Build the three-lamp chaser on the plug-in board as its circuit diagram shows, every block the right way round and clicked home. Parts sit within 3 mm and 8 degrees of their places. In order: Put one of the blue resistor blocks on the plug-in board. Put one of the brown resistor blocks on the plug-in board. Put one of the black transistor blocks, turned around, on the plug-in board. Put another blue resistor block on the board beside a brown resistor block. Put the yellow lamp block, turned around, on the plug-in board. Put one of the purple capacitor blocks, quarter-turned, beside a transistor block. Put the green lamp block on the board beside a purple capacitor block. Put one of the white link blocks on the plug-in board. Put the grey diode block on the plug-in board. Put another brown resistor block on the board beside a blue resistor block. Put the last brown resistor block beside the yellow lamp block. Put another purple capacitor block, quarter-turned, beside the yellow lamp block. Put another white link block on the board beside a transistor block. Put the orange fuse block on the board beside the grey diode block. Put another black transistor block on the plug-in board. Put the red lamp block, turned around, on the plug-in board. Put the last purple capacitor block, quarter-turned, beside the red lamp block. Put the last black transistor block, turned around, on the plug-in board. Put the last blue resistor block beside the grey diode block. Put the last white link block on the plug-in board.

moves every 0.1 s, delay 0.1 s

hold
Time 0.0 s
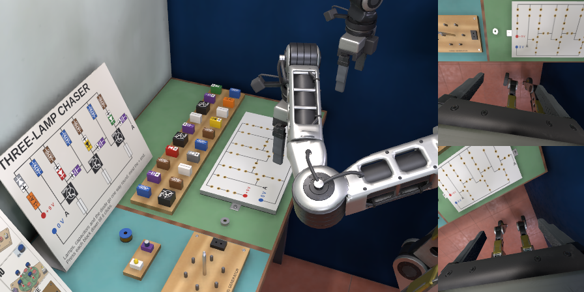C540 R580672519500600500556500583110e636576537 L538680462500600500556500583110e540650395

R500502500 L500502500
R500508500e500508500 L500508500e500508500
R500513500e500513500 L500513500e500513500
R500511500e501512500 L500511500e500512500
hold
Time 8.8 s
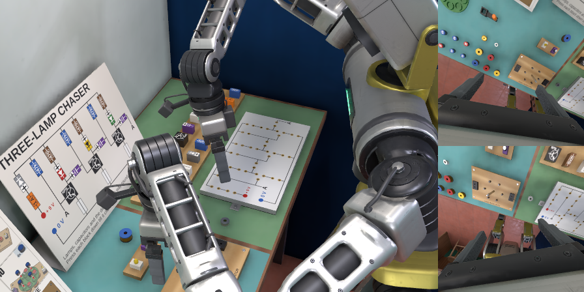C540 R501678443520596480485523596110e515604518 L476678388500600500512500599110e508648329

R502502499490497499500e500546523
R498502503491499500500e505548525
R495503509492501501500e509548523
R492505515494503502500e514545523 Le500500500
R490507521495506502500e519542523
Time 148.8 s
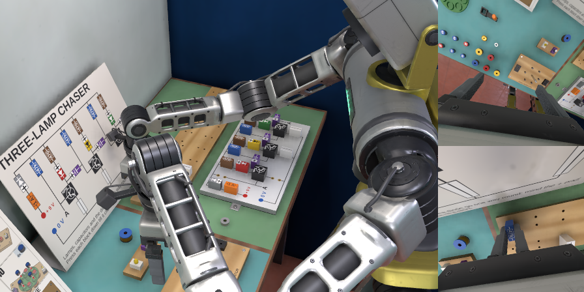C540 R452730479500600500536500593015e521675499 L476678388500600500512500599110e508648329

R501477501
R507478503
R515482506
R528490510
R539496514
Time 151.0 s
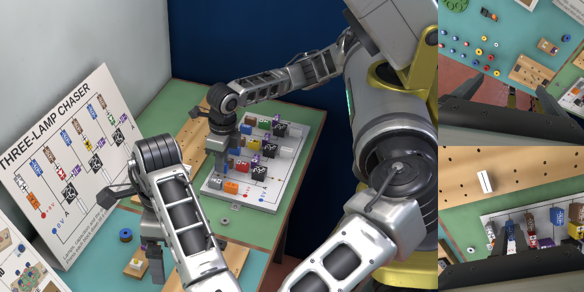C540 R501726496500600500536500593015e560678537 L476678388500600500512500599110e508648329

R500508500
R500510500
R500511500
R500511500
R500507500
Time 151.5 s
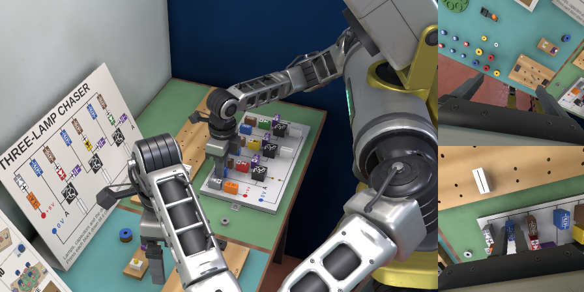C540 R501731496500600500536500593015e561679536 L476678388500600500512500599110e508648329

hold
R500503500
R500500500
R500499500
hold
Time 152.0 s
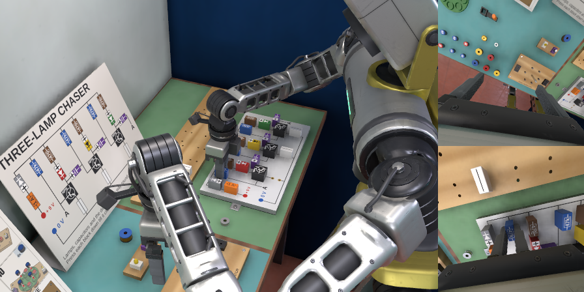C540 R501731496500600500536500593015e561679536 L476678388500600500512500599110e508649329

hold
R500499500500500500515
hold
hold
hold
R500495501
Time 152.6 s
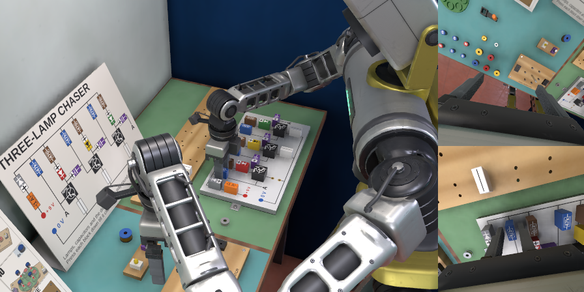C540 R501731496500600500536500593030e561679536 L476678388500600500512500599110e508648329

R500485500
R494481501
R483485502
R467492503
R450498505
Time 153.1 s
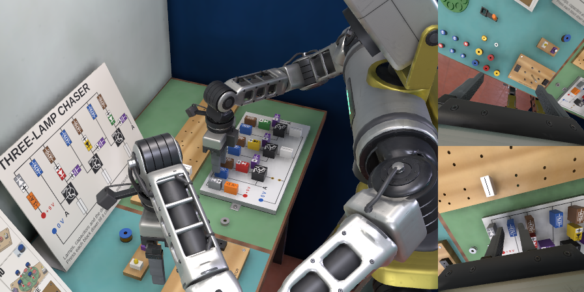C540 R496724496500600500536500593030e555678535 L476678388500600500512500599110e508648329

R448501506
R461503504
R479503502
R492502501
R498500501
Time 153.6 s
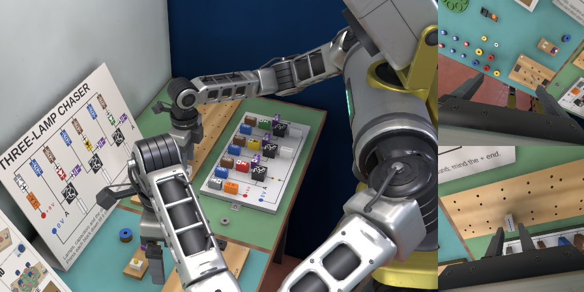C540 R477725499501600500536500593030e543677529 L476678388500600500512500599110e508648329

hold
hold
R500510500
R500519500
R500518500
R500511500
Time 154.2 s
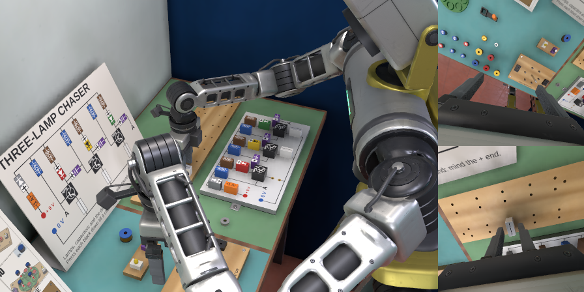C540 R477730499500600500536500593030e543678527 L476678388500600500512500599110e508648329

R500505499
hold
hold
R500500500500500500470
hold
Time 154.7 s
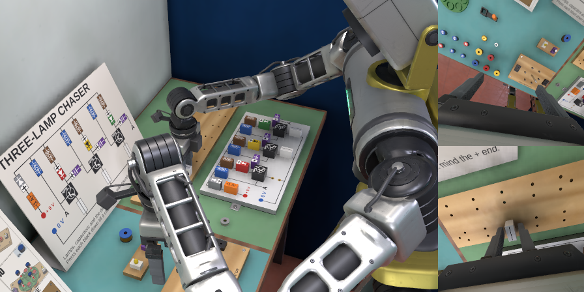C540 R477732499500600500536500593026e543679527 L476678388500600500512500599110e508648329

hold
hold
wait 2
R500493500
R500486500
R500479500
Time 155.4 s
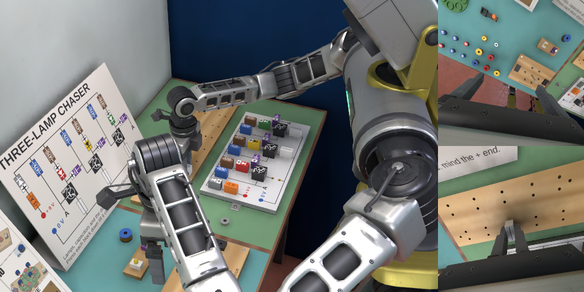C540 R477729499500600500536500593015e543678528 L476678388500600500512500599110e508648329

R501477500
R507477500
R515481500
R527490498
R538497497
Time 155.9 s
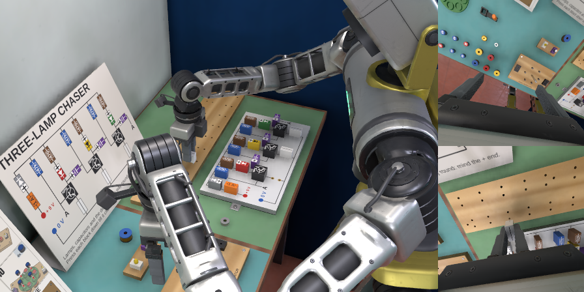C540 R481719499500600500536500593015e544676530 L476678388500600500512500599110e508648329

R548500496
R554500496e537496521
R556500496e538492521
R557501496e538489520
R557501495
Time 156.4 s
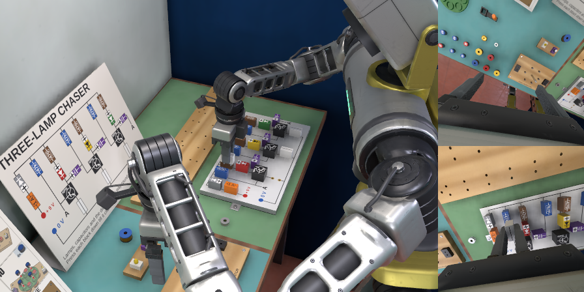C540 R508718496499600500536500593015e562675540 L476678388500600500512500599110e508648329

R555500495
R549500496
R542501497
R530505498
R518510499
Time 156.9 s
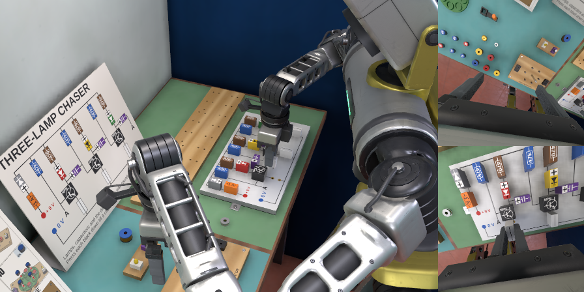C540 R534719493500600500536500593015e579666548 L476678388500600500512500599110e508648329

R509517499
R503520500
R500514500
hold
hold
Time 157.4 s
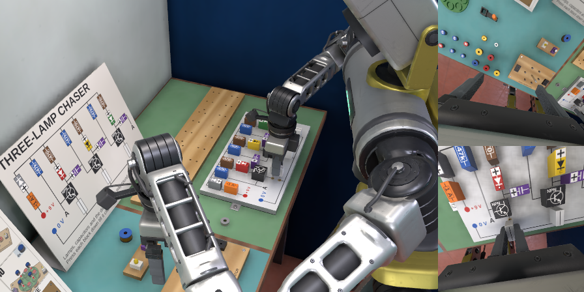C540 R537726493500600500536500593015e584666548 L476678388500600500512500599110e508648329

hold
R499502500
R499505500
R500508500
R500510500
R500511500
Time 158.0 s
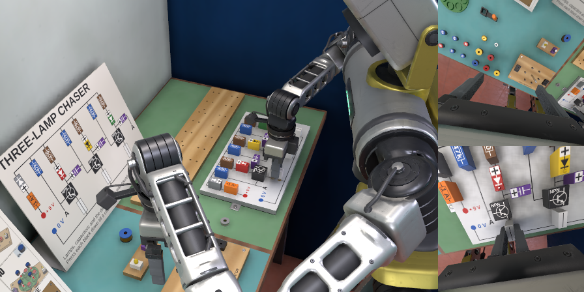C540 R537729493500600500536500593015e584667547 L476678388500600500512500599110e508648329

R500511501
R500507500
hold
R499503501
R499500501
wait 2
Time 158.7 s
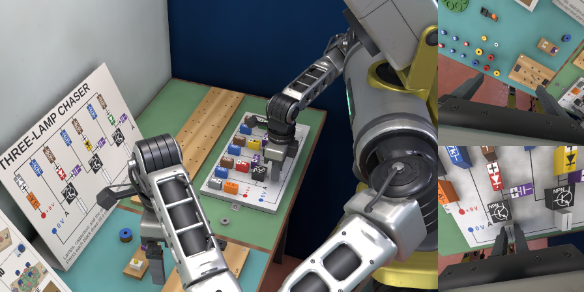C540 R537731493500600500536500593015e584667547 L476678388500600500512500599110e508649329

R499500500500500500515
hold
hold
hold
R500498500
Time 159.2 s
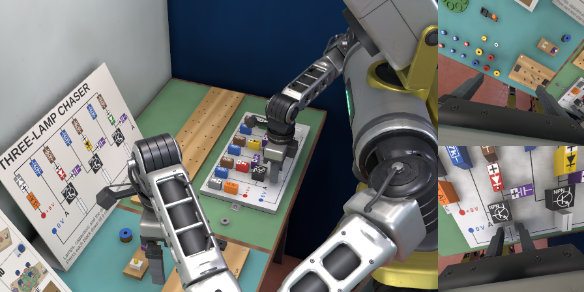C540 R537731493500600500536500593030e584668547 L476678388500600500512500599110e508648329

R500489500
R500479501
R496477504
R490477510
R482469517
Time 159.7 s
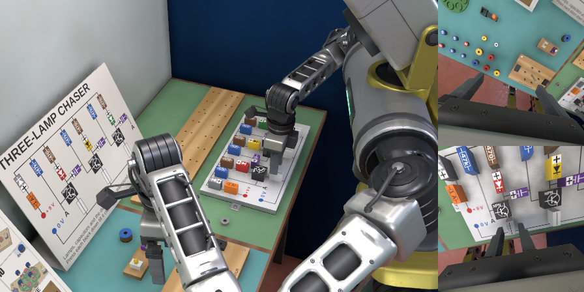C540 R535722495500600500536500593030e582663550 L476678388500600500512500599110e508648329

R476459523
R474455525
R475457524
R481467519
R488479512
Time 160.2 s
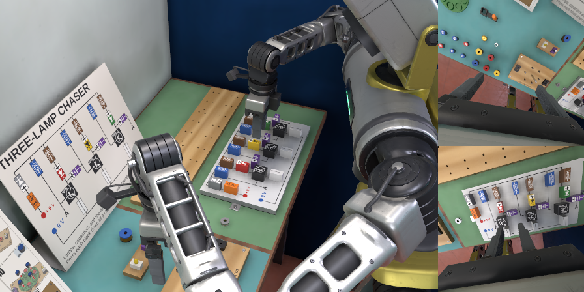C540 R523701507500600500536500593030e577651555 L476678388500600500512500599110e508648329

R494490506
hold
hold
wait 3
R500501499
hold
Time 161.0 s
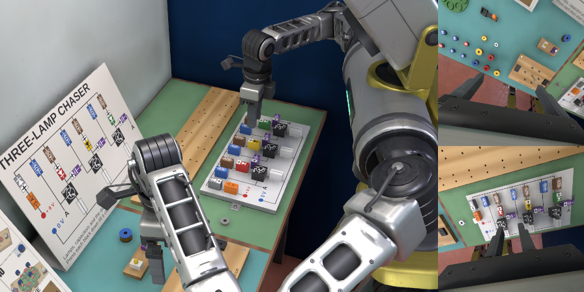C540 R521698509500600500536500593030e576651555 L476678388500600500512500599110e508648329

hold
hold
hold
hold
hold
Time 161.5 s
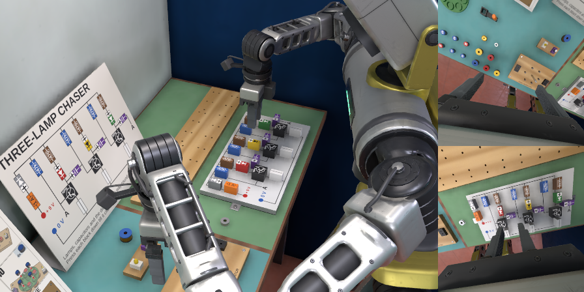C540 R521698508500600500536500593030e576651555 L476678388500600500512500599110e508648329

hold
hold
hold
hold
hold
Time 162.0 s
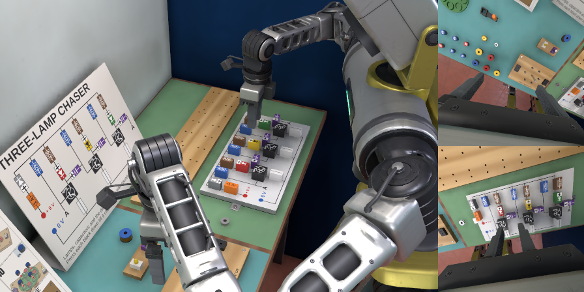C540 R521698508500600500536500593030e576651555 L476678388500600500512500599110e508648329

done
